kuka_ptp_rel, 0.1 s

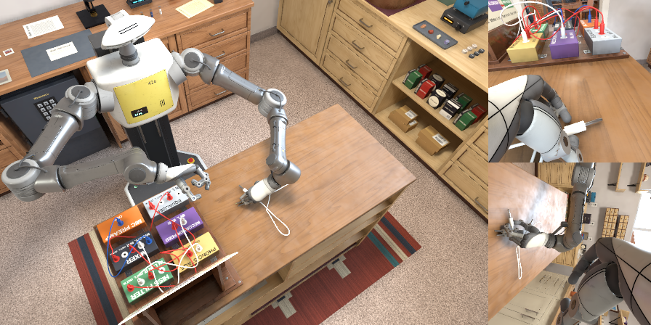R joints 84 60 -68 120 74 -30 -39, 648 -9 288, 77 30 -56, -36 93 0, 12, tips 16 31 122, 18 71 123, 7 47 80, -11 43 71. L joints 52 50 -45 83 114 -81 -31, 591 203 -2, -46 -13 -88, -25 97 -1, 11, tips 17 -31 122, 18 -70 124, 7 -47 80, -11 -44 71. Torso joints 680. Base. Camera 1171 -192 1288, -47 30 -83, 52 85 2

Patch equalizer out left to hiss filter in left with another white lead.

R: GRIP(12.3)
L: SET_thumb({thumb_x 0.5, thumb_y -2.1, thumb_z -0.1})
L: SET_index({index_x 0.4, index_y 1.9, index_z -0.1})
